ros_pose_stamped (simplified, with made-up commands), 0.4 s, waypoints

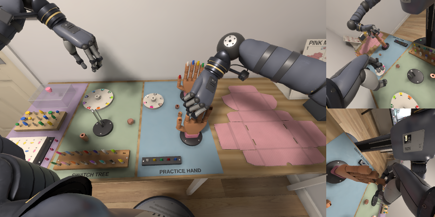R 431 47 192, -6 57 -82, -98 -20 -6, 5, tips 18 32 106, 18 61 107, 7 44 67, -10 42 59, -22 40 54. L 440 410 276, 0 0 -100, -8 100 0, 28, tips 15 -25 125, 24 -68 125, 7 -69 125, -10 -40 66, -21 -39 60. Base. Head 19 50. Camera 123 25 548, 61 21 -77, 32 -95 0
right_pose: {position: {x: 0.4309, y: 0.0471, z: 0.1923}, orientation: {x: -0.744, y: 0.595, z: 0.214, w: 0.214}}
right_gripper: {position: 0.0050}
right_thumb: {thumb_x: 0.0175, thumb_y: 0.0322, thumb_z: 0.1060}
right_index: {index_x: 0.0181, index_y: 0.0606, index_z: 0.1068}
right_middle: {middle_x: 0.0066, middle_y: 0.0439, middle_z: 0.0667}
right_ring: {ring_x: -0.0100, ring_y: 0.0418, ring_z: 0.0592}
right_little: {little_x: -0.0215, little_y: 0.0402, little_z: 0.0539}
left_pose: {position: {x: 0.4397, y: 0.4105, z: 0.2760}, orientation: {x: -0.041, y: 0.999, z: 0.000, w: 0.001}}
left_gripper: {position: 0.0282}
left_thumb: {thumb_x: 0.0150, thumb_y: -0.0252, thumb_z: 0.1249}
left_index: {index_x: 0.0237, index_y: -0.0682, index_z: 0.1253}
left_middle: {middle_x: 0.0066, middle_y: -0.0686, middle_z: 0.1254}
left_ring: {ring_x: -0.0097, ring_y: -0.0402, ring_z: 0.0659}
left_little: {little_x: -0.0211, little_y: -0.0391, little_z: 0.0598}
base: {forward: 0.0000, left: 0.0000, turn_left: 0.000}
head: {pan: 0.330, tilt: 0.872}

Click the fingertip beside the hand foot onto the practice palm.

right_pose: {position: {x: 0.4319, y: 0.0461, z: 0.1830}, orientation: {x: -0.746, y: 0.595, z: 0.211, w: 0.210}}
right_gripper: {position: 0.0000}
right_thumb: {thumb_x: 0.0195, thumb_y: 0.0502, thumb_z: 0.0960}
right_index: {index_x: 0.0217, index_y: 0.0427, index_z: 0.0968}
right_middle: {middle_x: 0.0066, middle_y: 0.0450, middle_z: 0.0641}
right_ring: {ring_x: -0.0100, ring_y: 0.0428, ring_z: 0.0572}
right_little: {little_x: -0.0215, little_y: 0.0411, little_z: 0.0519}
left_pose: {position: {x: 0.4399, y: 0.4102, z: 0.2760}, orientation: {x: -0.040, y: 0.999, z: 0.002, w: 0.000}}
left_gripper: {position: 0.0288}
left_thumb: {thumb_x: 0.0150, thumb_y: -0.0253, thumb_z: 0.1249}
left_index: {index_x: 0.0237, index_y: -0.0681, index_z: 0.1253}
left_ring: {ring_x: -0.0098, ring_y: -0.0403, ring_z: 0.0658}
left_little: {little_x: -0.0209, little_y: -0.0391, little_z: 0.0600}
base: {forward: 0.0001, left: 0.0000, turn_left: 0.001}
head: {pan: 0.315, tilt: 0.876}
